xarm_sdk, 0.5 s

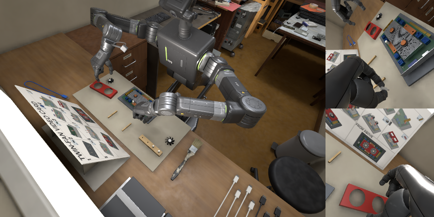R 479 -195 921, 0 1 -100, 100 0 0, 44, tips 15 6 124, 15 87 125, 6 44 74, -10 40 66, -21 39 60. L 512 124 881, 21 0 -98, 0 100 0, 0, tips 15 -36 124, 16 -56 126, 6 -44 70, -9 -41 62, -21 -40 56. Base. Camera 786 416 1531, -48 -33 -81, -66 75 9
right.set_servo_cartesian([479.4, -194.9, 921.1, 179.8, -0.4, 90.2])
right.set_gripper_position(387)
right.move_thumb(14.9, 6.5, 124.3)
right.move_index(14.6, 86.7, 125.5)
right.move_middle(6.2, 43.7, 74.1)
right.move_ring(-9.7, 40.3, 66.2)
right.move_little(-21.1, 39.0, 59.5)
left.set_servo_cartesian([512.0, 124.4, 881.3, 179.9, 12.3, -179.9])
left.set_gripper_position(0)
left.move_thumb(15.0, -36.3, 124.2)
left.move_index(16.0, -56.2, 125.7)
left.move_middle(6.2, -43.7, 69.9)
left.move_ring(-9.5, -41.1, 61.6)
left.move_little(-21.0, -39.6, 55.9)
base.move(0.0, 0.0, 0.0)

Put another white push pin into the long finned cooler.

right.set_servo_cartesian([479.4, -195.6, 920.3, 179.9, -0.4, 90.2])
right.set_gripper_position(383)
right.move_thumb(14.8, 6.6, 124.3)
right.move_index(14.7, 87.1, 125.5)
right.move_middle(6.2, 43.7, 74.2)
right.move_little(-20.9, 38.9, 59.6)
left.set_servo_cartesian([456.0, 29.7, 872.4, 180.1, 12.2, -179.9])
left.move_thumb(15.2, -40.2, 123.2)
left.move_index(16.0, -52.7, 124.7)
left.move_middle(6.1, -43.6, 69.9)
left.move_ring(-9.5, -41.2, 61.5)
left.move_little(-21.5, -39.5, 56.4)
base.move(0.0, -0.1, 0.0)
